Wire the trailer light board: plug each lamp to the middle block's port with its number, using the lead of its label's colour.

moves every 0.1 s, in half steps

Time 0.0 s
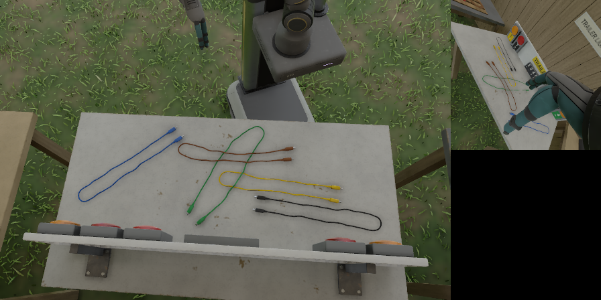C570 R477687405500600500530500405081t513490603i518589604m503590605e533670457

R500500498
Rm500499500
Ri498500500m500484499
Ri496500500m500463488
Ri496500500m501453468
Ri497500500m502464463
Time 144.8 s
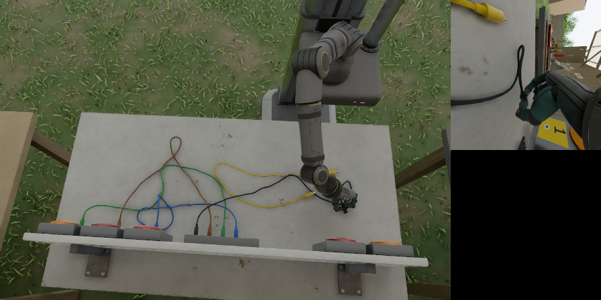C570 R590772295513579440598500522004t514527591i516547592m506538553e554698384

R534406513500490500500t502505498
R549412512500488500500
R567428512500486500500
R582448508500484500500
R591482506500484500500
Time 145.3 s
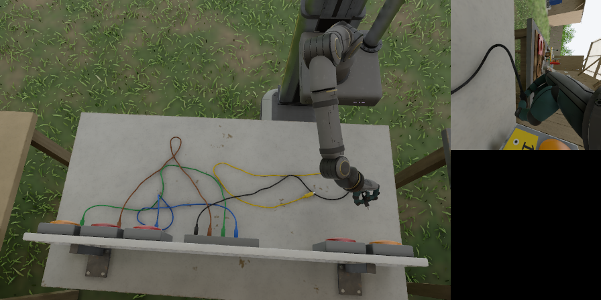C570 R603756298519579442595500532004t515526591i515547592m506538553e560689387

R589516504500484500500
R575550503500484498500
R557576501500484498500
R533592500500486500500
R516596499500490500500
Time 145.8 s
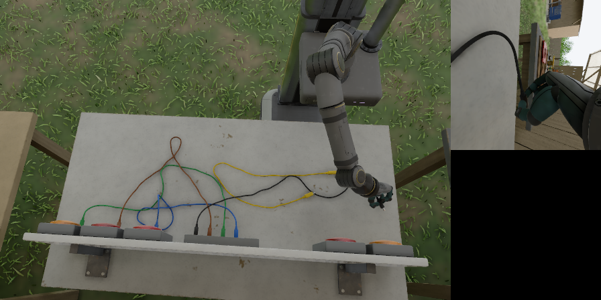C570 R617769298526579444591500542004t515526591i515547592m506538553e563696380

R502580500500494500500e499542473
R498556502500496500500
R496532501
R498518500
R500510500
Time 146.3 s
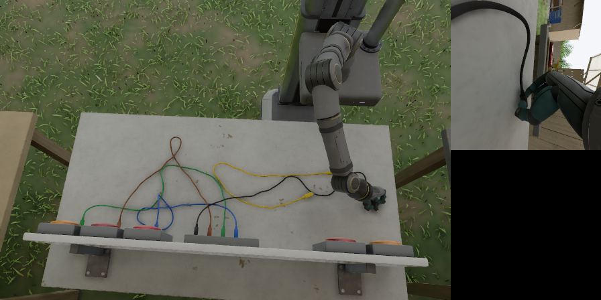C570 R617779298527579445590500544004t515526591i515547592m506538553e562702376

R500504500
hold
Rt500507497i501494497
Rt500506497
Rt500505498i501495498
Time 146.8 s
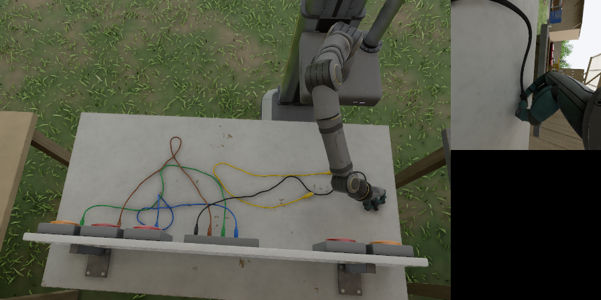C570 R617780298527579445590500544004t514526591i515547592m506538553e562703375

Rt500502499i500498499
Rt500499500i500501500
hold
Rt501498500i500502500
Rt501497500i500503500
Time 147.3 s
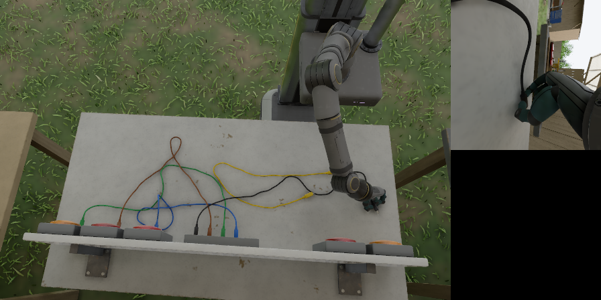C570 R617780298527579445590500544007t514524591i515549592m506538553e562703375

Rt500494500i499508499m500500501
Rt499493500i498512499m500499505
Rt499495500
Rt500499500i500504500m500500505
Rt500502500i500500501m500500505
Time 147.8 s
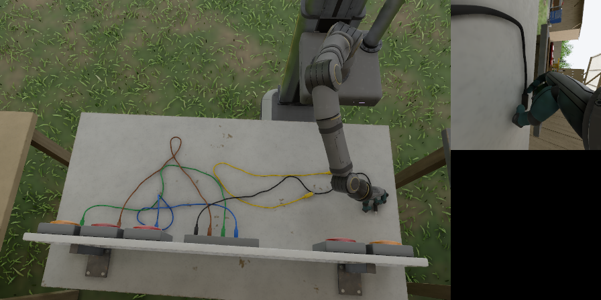C570 R617780298527579445590500544018t514518590i514560591m506537558e562703375

Ri500498501
R497494504m500499503
R494480517502506500500i500499500
R489460533506514501500
R488446549516530503500
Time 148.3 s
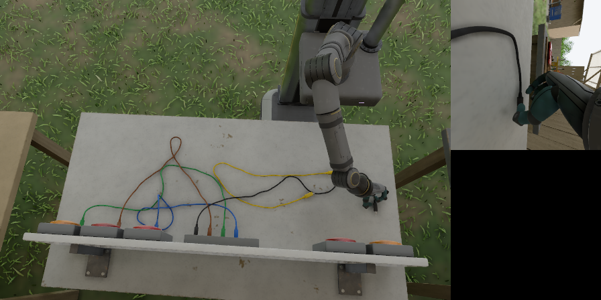C570 R616776301524580445592500540015t514520590i514559592m506536562e562699378

R488442557523544507500
R493448556529554506500
R496456550530558504500
R498466540531560500500
R497472534531560496500
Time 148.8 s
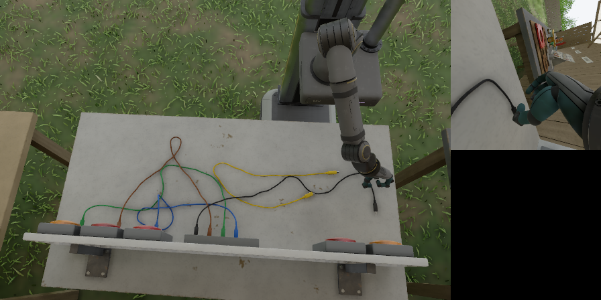C570 R614766313502591458600498500015t514520590i514559592m506536562e567681391

R497476526532560494500
R496480520530560492500
R497484514528560491500
R496488509527562489500
R497492505525562487500
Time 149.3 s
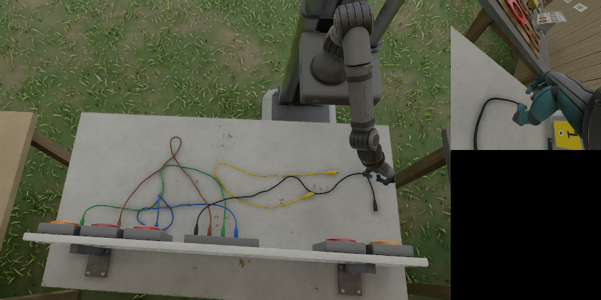C570 R613763317494598480589497455015t514520590i514559592m506536562e577674399

R496494501524562484500
R496496499522562482500
R496498497520562480500
R495500495518562479500
R495502493515562478500
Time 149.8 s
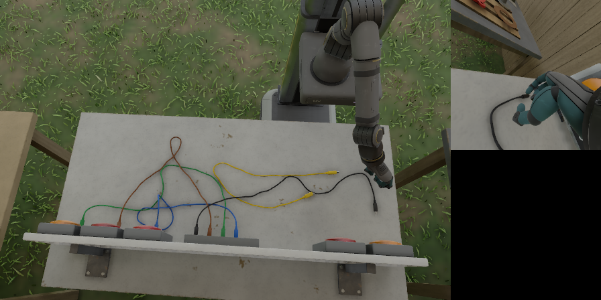C570 R612762318501600496562496422015t514520590i514559592m506536562e582672401

R494504491513562478500
R494504489511562478500
R494506489509564477500
R495508487507564477500
R495510487505564476500
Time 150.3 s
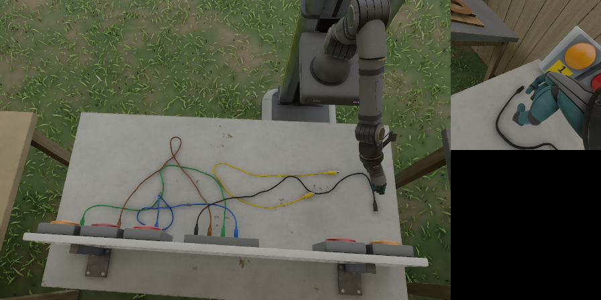C570 R612764315519598499514496401015t514520590i514559592m506536562e586671402

R495510485503564476500
R495510483500564478500
R495512483498564477500
R497514483496564479500
R497516483494564478500
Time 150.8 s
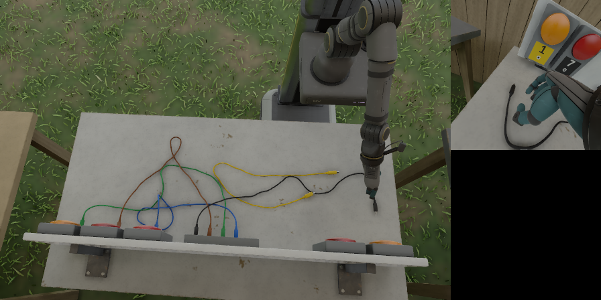C570 R612766311533593486466498406015t514520590i514559592m506536562e593671401

R498518481494564480500
R498520481492564480500
R500522482489564482500
R502524482489562483500
R504526482490550488500
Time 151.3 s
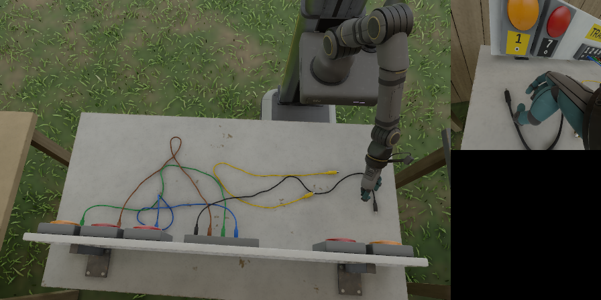C570 R612771307534587464427500432015t514520590i514559592m506536562e599674396

R504524482491534492500
R502518488495518497500
hold
hold
hold
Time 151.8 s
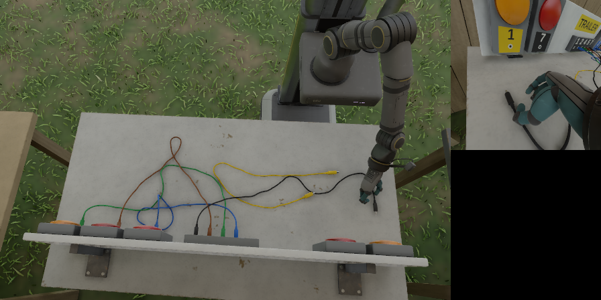C570 R612774304531585457419500441015t514520590i514559592m506536562e602677392

R500472502498506502500
R503442505495516505500
R510414512492534511500
R516410520493550513500
R520436522496564509500
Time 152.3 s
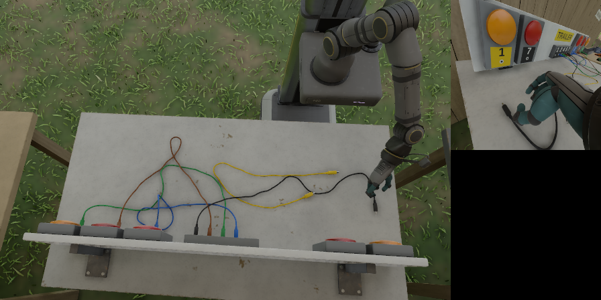C570 R614760306517584448409493459015t514520590i514559592m506536562e603674398

R522474521502568502500
R520532510504568493500
R516574499505562487500
R510590490503546486500
R505578487502530490500
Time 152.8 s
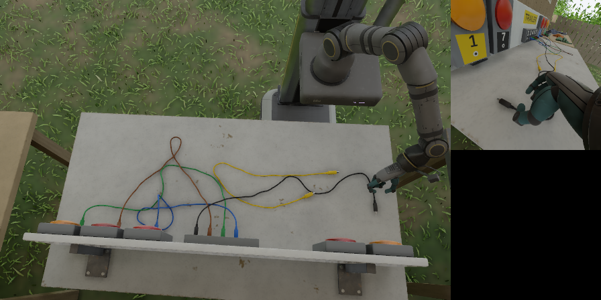C570 R617769307498585447400499502015t514520590i514559592m506536562e611683388

R500548490
hold
R498504498
R498500500
hold
R498500498
R497504487
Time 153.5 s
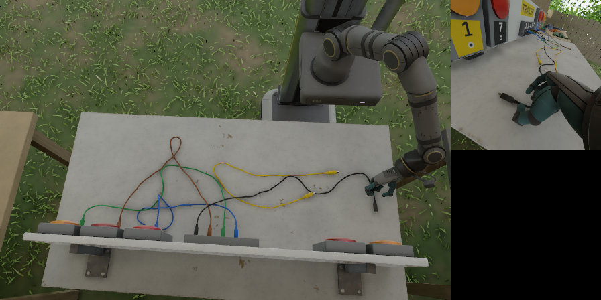C570 R617774306497585447400500506015t514520590i514559592m506536562e612687384

R493512476
R491526465
R490534461498498500500
R494534470
R495526483
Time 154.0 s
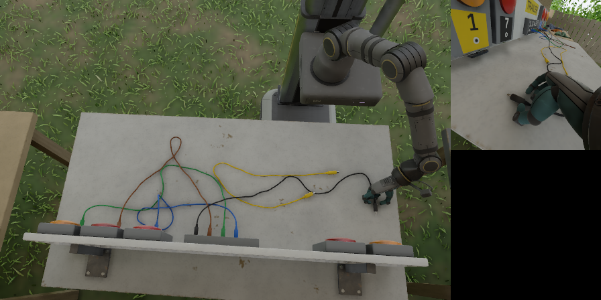C570 R616779300497585447400500505015t514520590i514559592m506536562e613693379

R499514494500500500500
R498506500
hold
hold
R500500500t500502500i500497500
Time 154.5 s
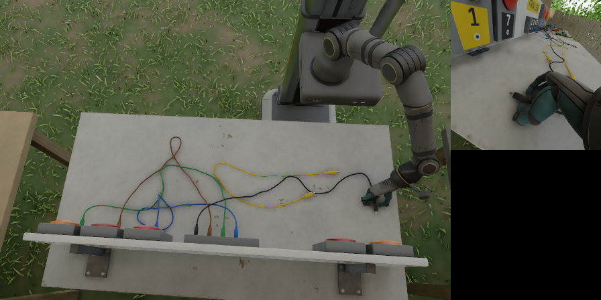C570 R616780299497585447400500505015t514520590i514559591m506536562e613694379

Rt500504500i500495500
R502500500
Rt500504500i500495500
Ri501495500
Ri501495500
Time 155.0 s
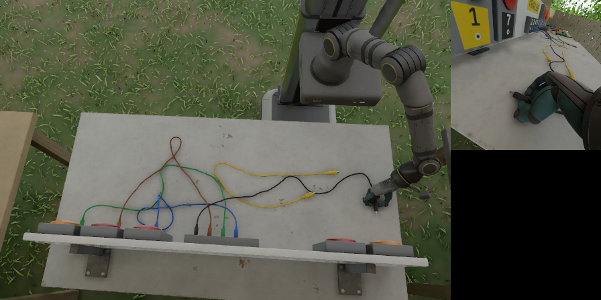C570 R616780299497585447400500505007t515524590i515552592m506536562e614694379

Rt500502500i501495500
Rt500503500i500495500
Rt500499500i500499500
R498498500t500505497i501495496m500500499
R498490500t501512494i502489493m500500498
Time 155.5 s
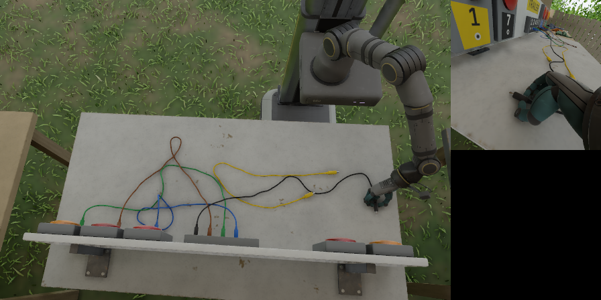C570 R616780299497585447400500505004t515525590i515548592m506536562e614694379

R498478500t501514493i502488492m500500497
R498464500t501510496i500491495m500500497
R500458500t502507497i498494497m500500497
R500466500t502507498m500500497
hold
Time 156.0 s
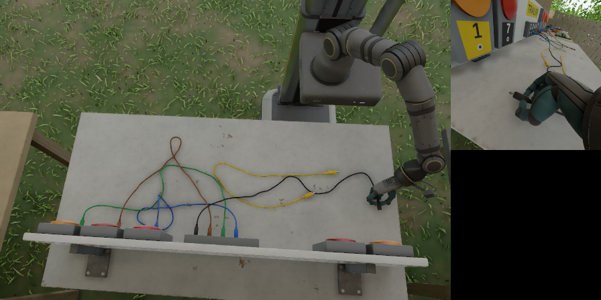C570 R616774299497585447400500505002t514527590i516547591m506536557e612691380

Rm500500497
hold
hold
R489476496m500501498
R475454491502498502500
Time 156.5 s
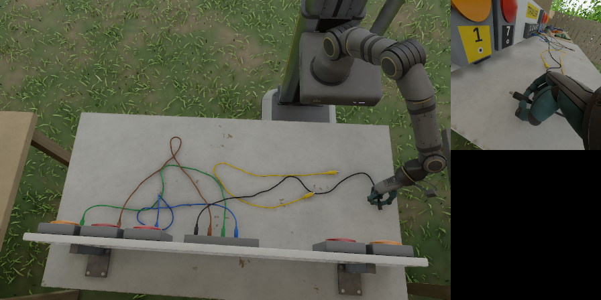C570 R615772299497585447400500505003t514527590i516547591m506537554e612690381

R447430481503496505500
R422422474503494505500
R398428469503496505500
R384442466
R377468465498500502500
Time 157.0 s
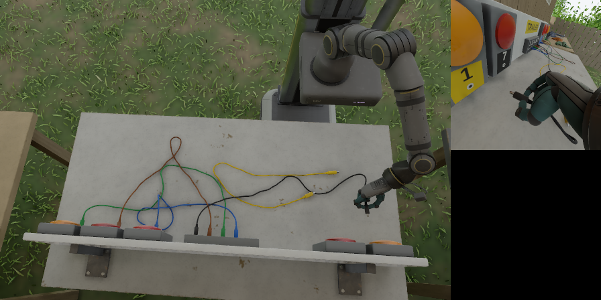C570 R597758293496586449400497503003t514527590i516547591m506537553e603684384

R373490460494502499500
R381518451493504496500e470516476
R393536444491506494500
R424540440t501508496i501493497
R453532448495504497500t502510495i502491496
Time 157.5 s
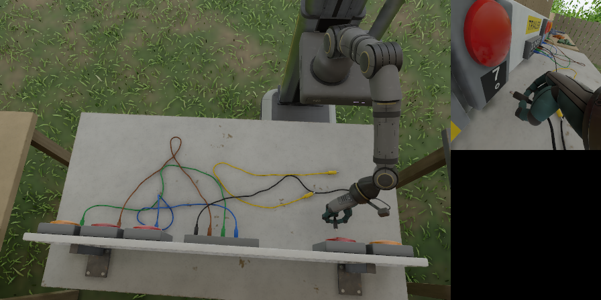C570 R575762282496583445400500506003t515527590i516547591m506537553e596687379

R479520465t502512494i502490494
Rt502513493i502488492
Rt502514493i500487491
Rt501510495i500490494m500501499
Rt501506498i500494497
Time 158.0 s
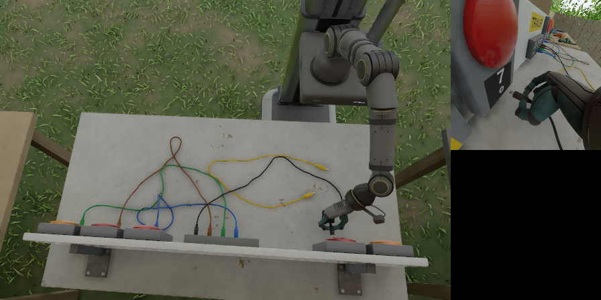C570 R573764279496583444400500507002t515527590i518547592m506538552e595692375

hold
Rt502507497i499493496
Ri501493496
hold
R495504493
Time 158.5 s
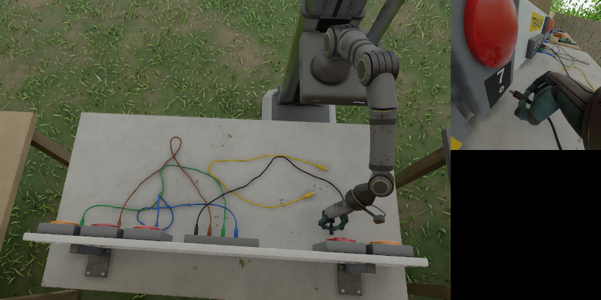C570 R573764279496583444400500506003t516527590i515547592m506538552e595691375

R489516483
R486520477
R488514479
R493504482
R497500487
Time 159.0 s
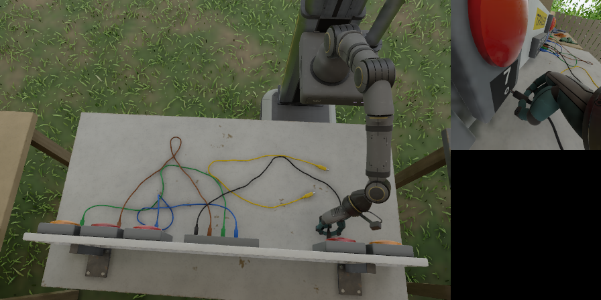C570 R571767274496583444400500506003t516527590i515547592m506538552e595696372

R500496488
R504492491
R504490491t500508497i502492496
Rt501509496i502491495
Rt501511495i502489493
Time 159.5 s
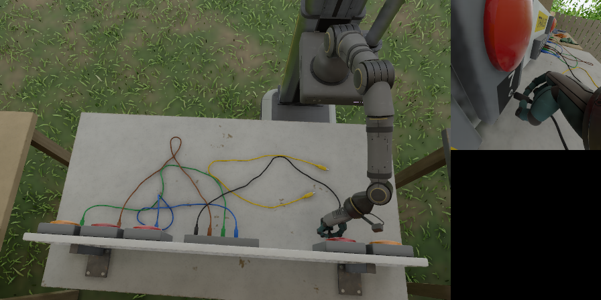C570 R572765273496583444400500507003t514527590i517547592m506538552e595697371

Rt502512494i501488492
Rt503514494i502486491
Rt503515493i502485490
Rt504521488i503481485m500500501
R500498498t505522486i505480484
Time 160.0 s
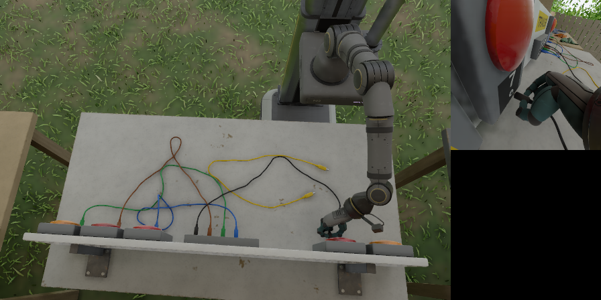C570 R572766273496583444400500506002t514528590i516547591m506538552e595697371

R501496496t505523486i505479484
R504494493
R502494488
R503496484
R504498482
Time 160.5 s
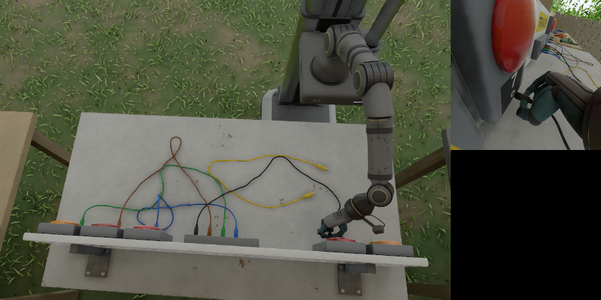C570 R572765272496583444400500507002t513528590i515547592m506538553e594698371

R504498482
R504498482i506478482
R504498480
hold
hold
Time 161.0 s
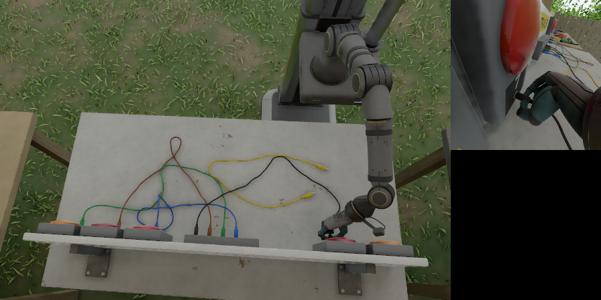C570 R572765271496583444400500507002t513529589i515547592m506538553e594700370

hold
R504498489t505523485i506477481
Rt505524484i506477480
R505496487i506476480
hold
R505496485
R506498483
hold
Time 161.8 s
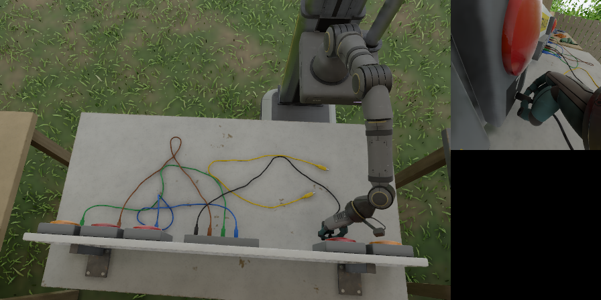C570 R572765270496583444400500507001t512529589i515547592m506538553e594700369

R506498483
hold
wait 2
R504498493
R502498500
R499498504
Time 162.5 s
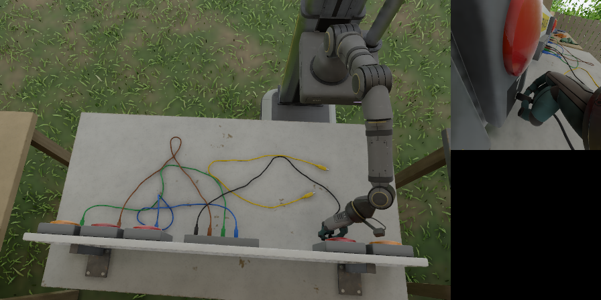C570 R572765270496583444400500507001t512529589i515547592m506538553e594700370

R499498506
R499498504500498500500
hold
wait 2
Rt503514493i503486491
Rt499500500i500499500
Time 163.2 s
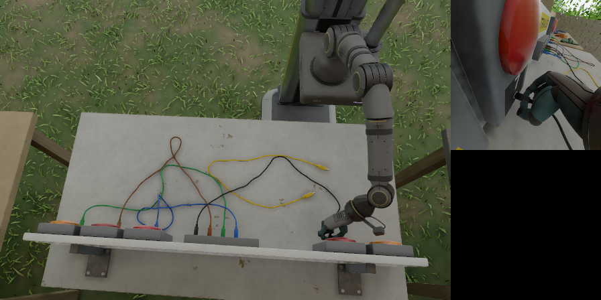C570 R572765271496583444400500506002t513529590i515547592m506538553e594699370

Rt500499500i500501500
Rt500499500
Rt500498499i500501499
Rt500498499i500502499
Rt500492500i499509499m500499503
Rt501492501i499511499m500498506
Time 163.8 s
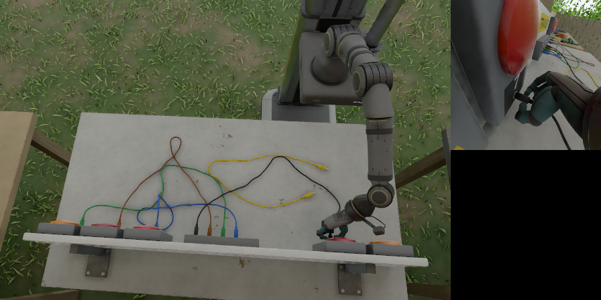C570 R572765271497583444400500506012t512522590i515555592m506538555e594698371

Rt501496501i499507499m500498506
Rm500500505
Rm500500504
R500498502
R498488508500496500500
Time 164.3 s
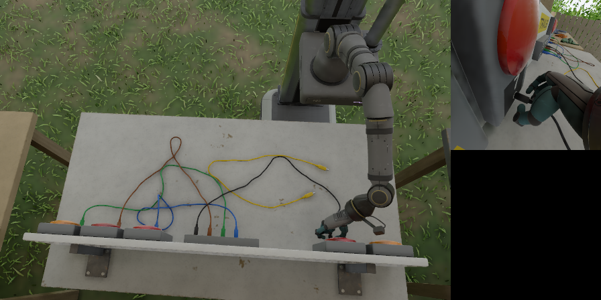C570 R572764271497583444400500506016t513520591i514559591m506536562e594698371

R496474520498490500500
R492460529494476499500
R487454534489460496500
R483458535487446495500
R481464535485438493500
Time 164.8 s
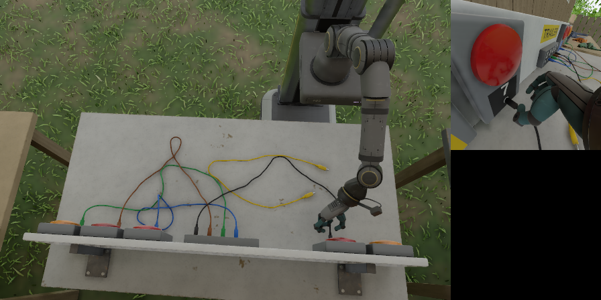C570 R571757276510580440401501486016t513520591i514559591m506536562e591686380

R481472533487436491500
R480478531490434490500e487464544
R478484530492434490500e499480526
R478486528493434493500e493490513
R478490528495434493500e475500503
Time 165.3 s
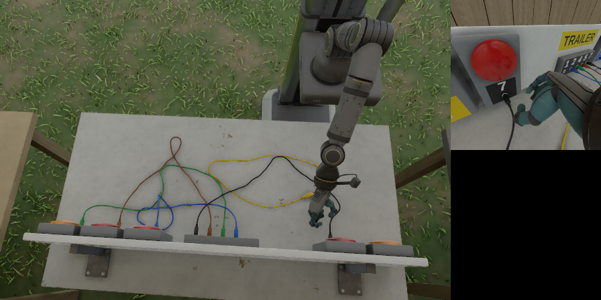C570 R568752283542574447419504441016t513520591i514559591m506536562e588678389

R476492528499434496500
R474496527500434498500
R476502528500434500500
R474508527502434502500
R474512527501434504500
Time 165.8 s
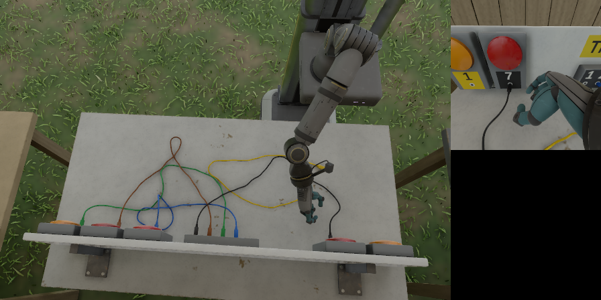C570 R563752291564573476461504408016t513520591i514559591m506536562e579682386

R474518529502434509500
R475524532500434510500
R477532534497434514500
R477542534497436514500
R478554536495436515500
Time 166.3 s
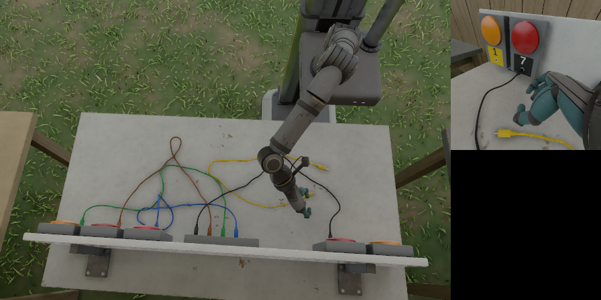C570 R557759299560579507509502400016t513520591i514559591m506536562e570692379

R478568538493438515500
R485572536493446515500
R492568529494460511500
R500550518496476507500
hold
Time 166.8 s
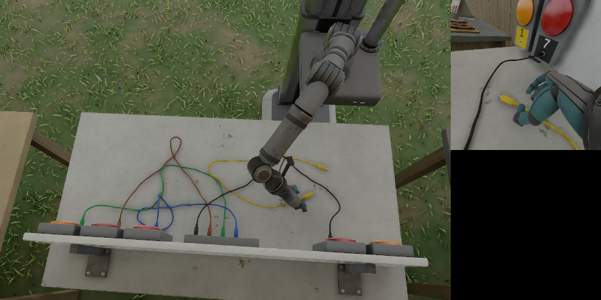C570 R555773306548585522541500409016t513520591i514559591m506536562e564703374

hold
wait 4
R502500498
hold
hold
hold
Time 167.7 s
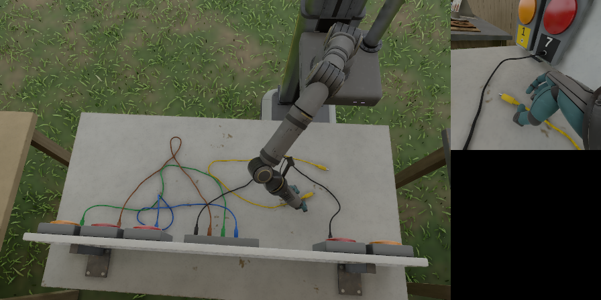C570 R555773305548585522541500409016t513520591i514559591m506536562e564704374

hold
R509504504
R521512508500502500500e517488497
R533526511500504500500
R536536513500504500500
R527536509500504500500
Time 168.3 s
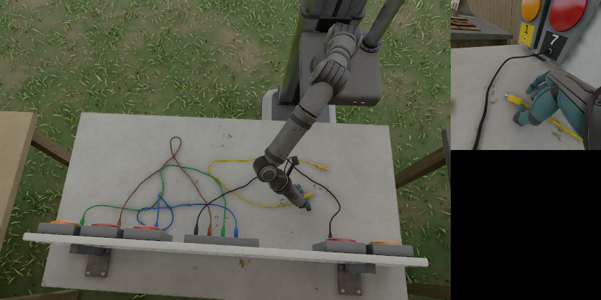C570 R559777307549585521539500408016t513520591i514559591m506536562e567701374

R515526505
R506514501
hold
hold
R500502500
